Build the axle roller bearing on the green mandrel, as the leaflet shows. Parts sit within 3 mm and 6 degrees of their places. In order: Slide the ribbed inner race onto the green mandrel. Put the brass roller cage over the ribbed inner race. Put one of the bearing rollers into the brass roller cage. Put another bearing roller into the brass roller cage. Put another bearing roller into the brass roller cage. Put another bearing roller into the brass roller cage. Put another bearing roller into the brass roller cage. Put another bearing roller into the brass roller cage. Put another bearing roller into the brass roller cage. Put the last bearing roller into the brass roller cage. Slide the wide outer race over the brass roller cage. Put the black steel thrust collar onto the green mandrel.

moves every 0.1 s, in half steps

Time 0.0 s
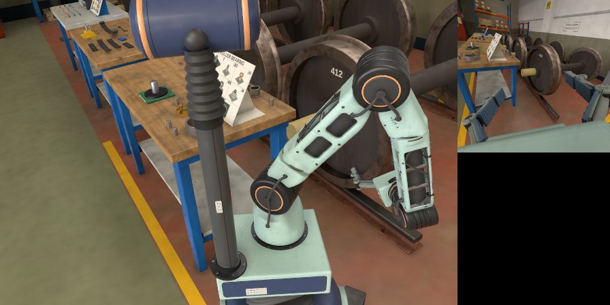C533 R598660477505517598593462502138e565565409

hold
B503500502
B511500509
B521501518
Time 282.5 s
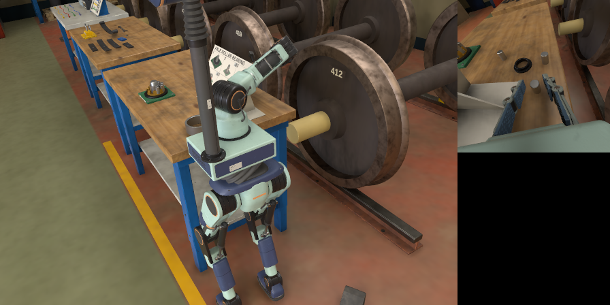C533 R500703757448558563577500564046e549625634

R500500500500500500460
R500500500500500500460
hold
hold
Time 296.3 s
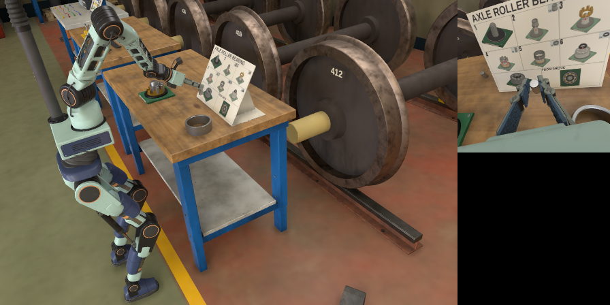C533 R449676687564557551562500422023e389571593

B500524500
B500521500
B500517500
B501512499
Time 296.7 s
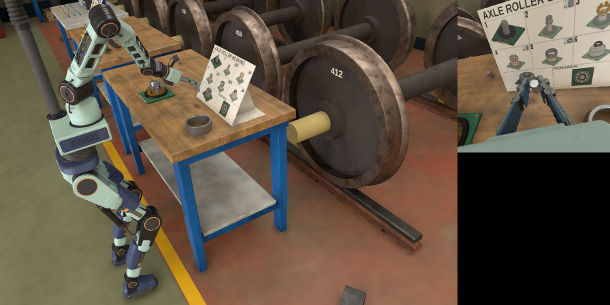C533 R445676695564557551562500422023e385571602

B501508499
B500504500
hold
hold
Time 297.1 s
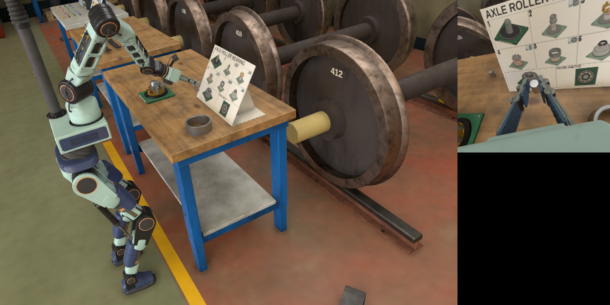C533 R444676697564557551562500422023e384571604

hold
hold
R498482501
R494462507
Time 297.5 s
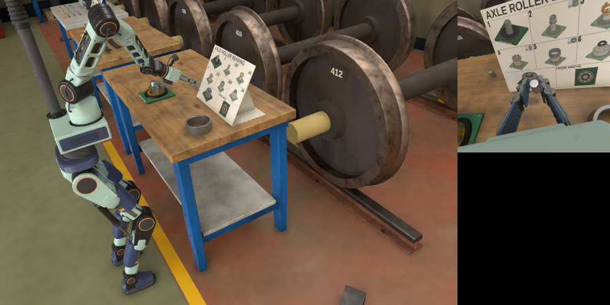C533 R444676697564557551562500422023e382570604

R480456529500498500500
R465458553500496500500
R452472573500496500500
R444486583500494500500
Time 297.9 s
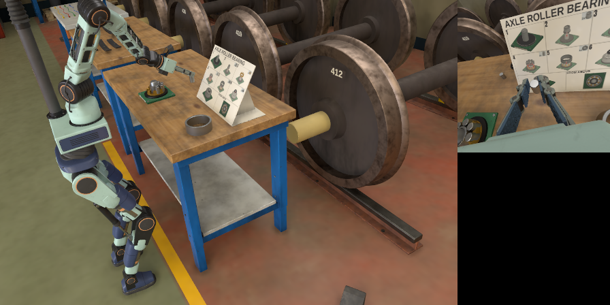C533 R437666707563558553564501423023e374563612

R441498587499492498500
R436504587500492500500
R430506578502494499500
R422508569502494499500
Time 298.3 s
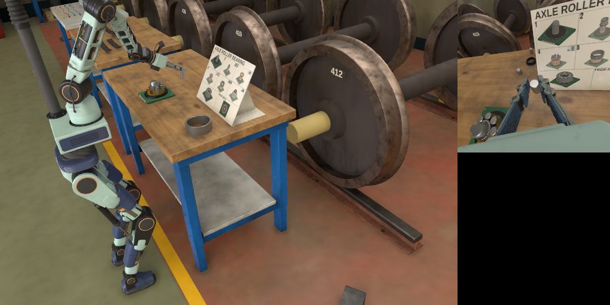C533 R423667726561557555568500426023e376563626

R413512560500492500500
R407516552501492502500
R404518540501492502500
R402520532500492500500
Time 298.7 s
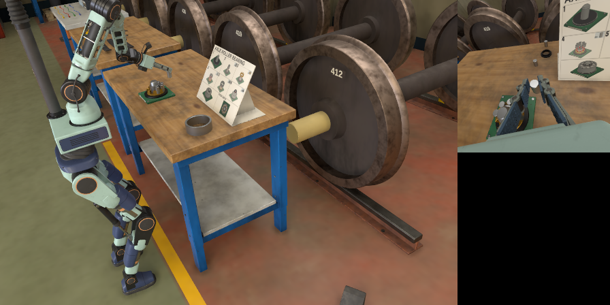C533 R405670736558557558571500429023e378566638

R402522525500492500500
R404524522500494500500
R420524517500494500500
R438526513
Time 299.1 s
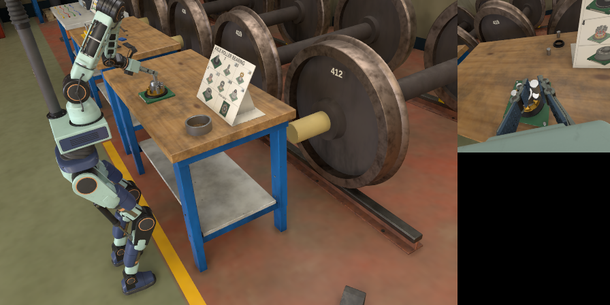C533 R384675741555557561574500433023e378570651

R456530509
R468532506499498503500
R482526504
R496518500
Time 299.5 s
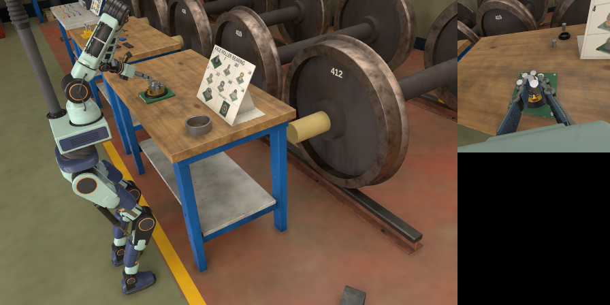C533 R375681743554558562576500434023e380576660

hold
R500502500
hold
hold
hold
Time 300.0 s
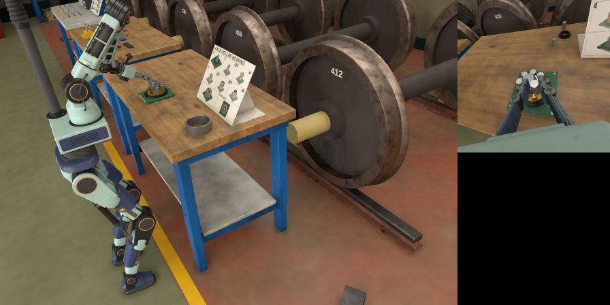C533 R375683743553558562576500435023e380577661

R500502500501500497500
R499506503
R499510503
R501510502
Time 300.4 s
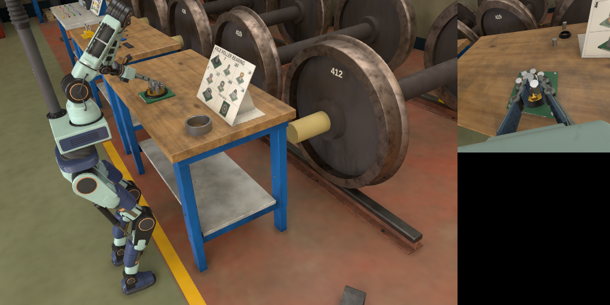C533 R374685744554557562576500435023e381578663

R500510500
R500510500
R500510500
R500510500
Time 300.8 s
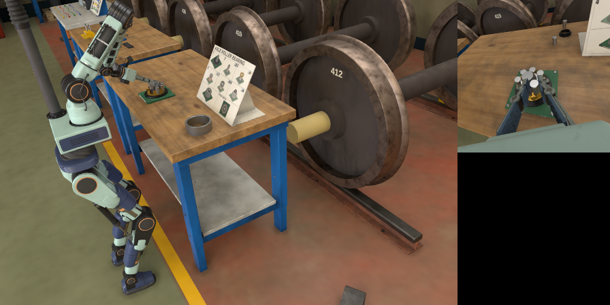C533 R375687744554557562576500435023e382580665

R499510498
R499510498
R500512500
R500512500
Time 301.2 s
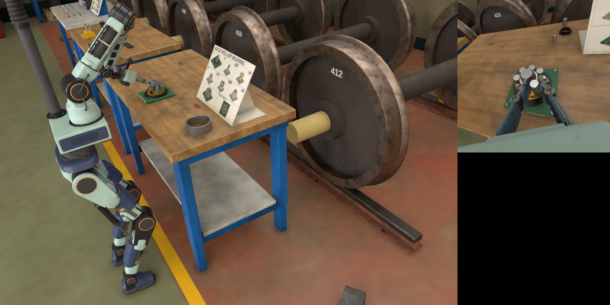C533 R375690744554557562576500435023e383583666

R500510500
R500510500
R498510501
R498510501
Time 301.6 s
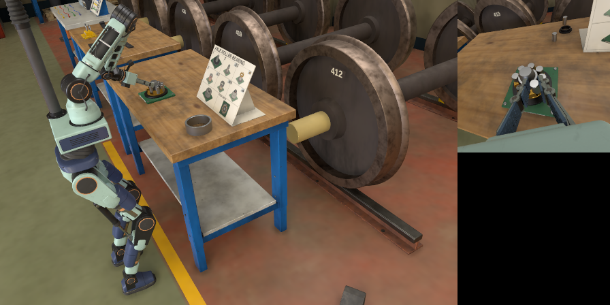C533 R375692744554557562576500434023e384585668

R500510500
R500510500
R500510500
R498510501
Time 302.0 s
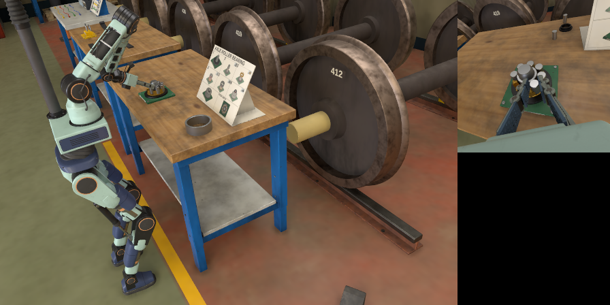C533 R375695744554557562576500434023e385587670

R498506501
hold
hold
R498502501500500500510
R500502500500500500507
